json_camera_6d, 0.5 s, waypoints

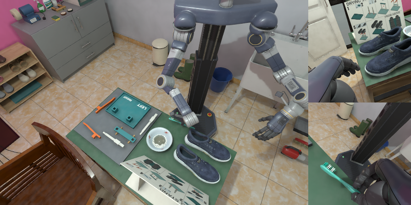R 192 136 1132, -11 63 77, 30 -72 63, 4, tips 15 35 124, 23 54 124, 4 52 124, -12 50 122, -28 52 109. L 563 135 910, -31 37 88, 55 -68 48, 92, tips 15 6 124, 21 -100 125, 4 -100 125, -12 -101 122, -28 -100 104. Base. Camera 1039, -5 -60 -80
{"right": {"position": [0.192, 0.136, 1.132], "rotation": [-0.947, -0.301, 0.109, 0.300, -0.717, 0.629], "gripper": 0.004, "thumb": [0.015, 0.035, 0.124], "index": [0.023, 0.054, 0.124], "middle": [0.004, 0.052, 0.124], "ring": [-0.012, 0.050, 0.122], "little": [-0.028, 0.052, 0.109]}, "left": {"position": [0.563, 0.135, 0.910], "rotation": [-0.778, -0.629, -0.011, 0.547, -0.685, 0.481], "gripper": 0.092, "thumb": [0.015, 0.006, 0.124], "index": [0.021, -0.100, 0.125], "middle": [0.004, -0.100, 0.125], "ring": [-0.012, -0.101, 0.122], "little": [-0.028, -0.100, 0.104]}, "base": [0.000, 0.000, 0.000]}

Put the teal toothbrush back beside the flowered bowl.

{"right": {"position": [0.137, 0.140, 1.138], "rotation": [-0.978, -0.200, 0.068, 0.202, -0.792, 0.577], "gripper": 0.000, "thumb": [0.016, 0.068, 0.108], "index": [0.020, 0.036, 0.116], "middle": [0.005, 0.046, 0.121], "ring": [-0.011, 0.045, 0.119], "little": [-0.028, 0.053, 0.109]}, "left": {"position": [0.563, 0.136, 0.910], "rotation": [-0.782, -0.624, -0.007, 0.545, -0.689, 0.479], "gripper": 0.092, "thumb": [0.015, 0.007, 0.124], "index": [0.021, -0.100, 0.125], "middle": [0.004, -0.100, 0.125], "ring": [-0.012, -0.101, 0.122], "little": [-0.028, -0.101, 0.105]}, "base": [0.000, 0.000, 0.000]}
